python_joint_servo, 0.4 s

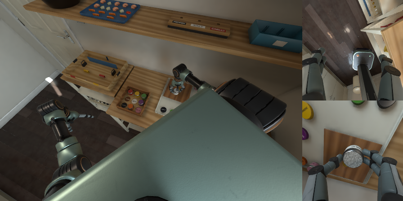R joints -4 42 89 36 -89 -50, 378 -497 969, -8 -9 -99, 65 75 -12, 45, tips 0 -31 145, 12 31 147, -12 31 147. L joints 24 0 77 0 -101 90, 544 237 1009, 0 0 -100, 0 -100 0, 126, tips 0 75 145, 12 -74 147, -12 -74 147. Torso joints 944. Base. Camera 106 -40 1687, 39 -28 -88, -58 -82 0
right.servo_j([-0.077, 0.727, 1.558, 0.632, -1.558, -0.867])
right.gripper.move(0.045)
right.move_thumb(0.000, -0.031, 0.145)
right.move_index(0.012, 0.031, 0.147)
right.move_middle(-0.012, 0.031, 0.147)
left.servo_j([0.416, 0.000, 1.350, -0.002, -1.766, 1.570])
left.gripper.move(0.126)
left.move_thumb(0.000, 0.075, 0.145)
left.move_index(0.012, -0.074, 0.147)
left.move_middle(-0.012, -0.074, 0.147)
torso.move(0.944)
base.move(0.000, 0.000, 0.000)

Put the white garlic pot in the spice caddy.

right.servo_j([0.101, 0.442, 1.535, 0.369, -1.736, -0.609])
right.gripper.move(0.030)
right.move_thumb(0.000, -0.022, 0.143)
right.move_index(0.012, 0.024, 0.145)
right.move_middle(-0.012, 0.023, 0.146)
left.servo_j([0.415, 0.000, 1.352, -0.001, -1.767, 1.571])
